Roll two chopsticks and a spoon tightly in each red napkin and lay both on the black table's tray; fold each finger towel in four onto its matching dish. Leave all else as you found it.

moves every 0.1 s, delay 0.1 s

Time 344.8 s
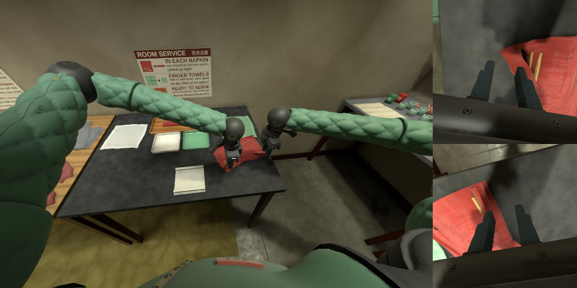C546 R567639368500600500511500401030e678568310 L520640350500600500489500599030e401544352 E493546

R493498516500496500500 L496498516500497500500
R491498521500495500500 L494498522500496500500
R488498526500494500500 L493498527500495500500
R487498530501494500500e482503524 L493498531500493500500
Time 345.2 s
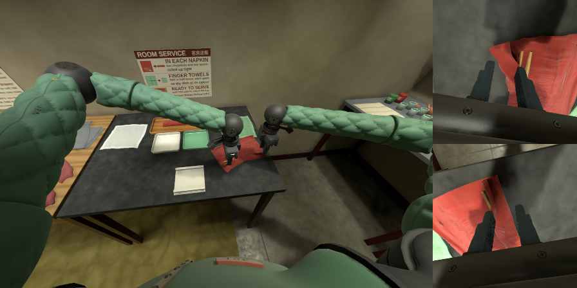C546 R565639374500600500516500401030e675569314 L519639356500600500485500599030e399544352 E493546

R487500532501493500500e480503525 L493500532500493500500
R487502531501493500500e478506525 L493503531500494500500
R487506530500494500500e478509524 L494507530501494500500
R487508529500494500500e479507523 L494509530501494500500
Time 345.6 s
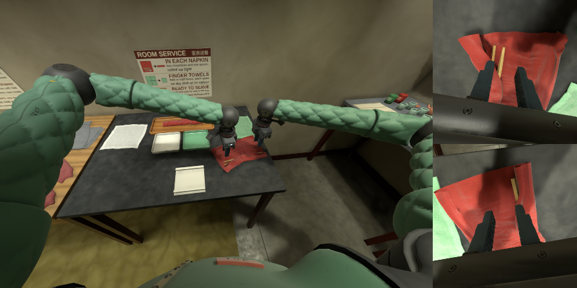C546 R560640387500600500525500403030e668571323 L517640370500600499476501597030e398545351 E493546

R487510529501494500500 L494511531501494500500
R487511528501495500503 L494512530500494500500e508511503
R488511524501495500500 L494511527500495500500
R489509521500496500500 L495508523501496500500
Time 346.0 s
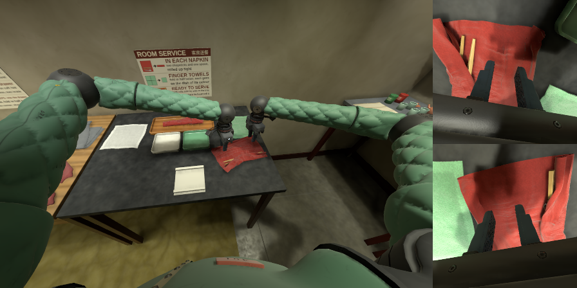C546 R555644399500600500533500406030e660573331 L514645382500600499467501595030e399548351 E493546

R492506516500497499500 L496506517501497500500
R493504511501498500500 L497504511501497500500
R497501505501498500500 L498502505
hold
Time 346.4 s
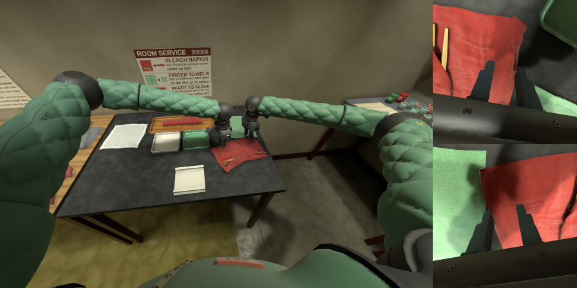C546 R552648407500600500537500407033e655575335 L513648390500600500463500593030e400550352 E493546

hold
L499498499
hold
R497500499 L498500500
R494501498500500500495 L497502499500500500496
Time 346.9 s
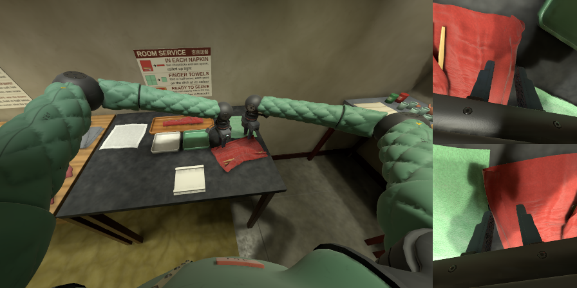C546 R552648407500600500538500408033e655575336 L513648391500600500462500593030e400550352 E493546

R490503498 L496504499
R487505498500500500491 L495505499500499499493
R484507498 L494506499
R483508498e484507511 L494507499
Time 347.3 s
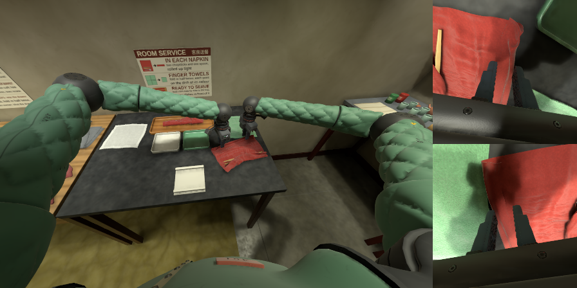C546 R548650407500600500538500408024e652576337 L512650391500600500462500592023e399551351 E493546

R484508498500499500500e486504510 L495508499500499500500
R488508498e486507509 L496509499
R493507498e490508506 L498508499
R496505498501500500497 L499505499
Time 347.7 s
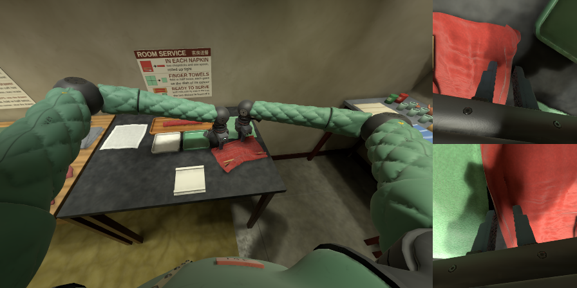C546 R543655407500600500539500408024e649579340 L510655391500600500460500592023e398554351 E493546

R498502499501500500497
L499500499
L499498499500500500497
L499499499500500500496
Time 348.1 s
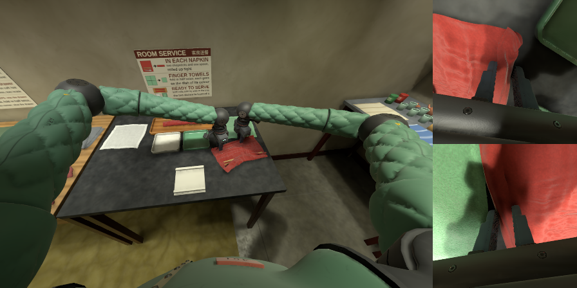C546 R542656406500600500539500408021e648579341 L510657391500600500460500592023e398555351 E493546

L500498499500500500508
hold
L500498499501500500503
hold
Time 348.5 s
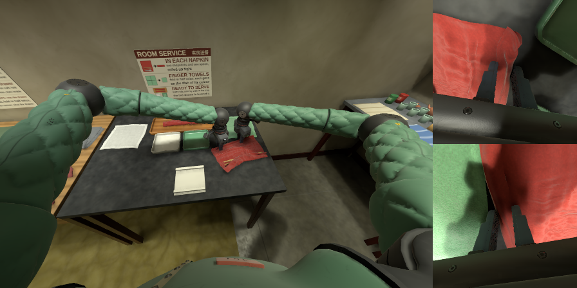C546 R542656406500600500539500408021e648580341 L510656391500600499460501592022e399555351 E493546

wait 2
R499499499 L499499499
R499500499 L499500499
R499501499 L499501499
R499501499
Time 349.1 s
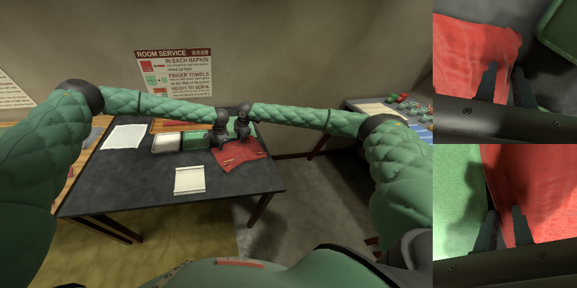C546 R542657406500600500539500408021e648580341 L510657391500600500460500592022e399555351 E493546

R499501499 L499500499
L499501499
hold
L499502499
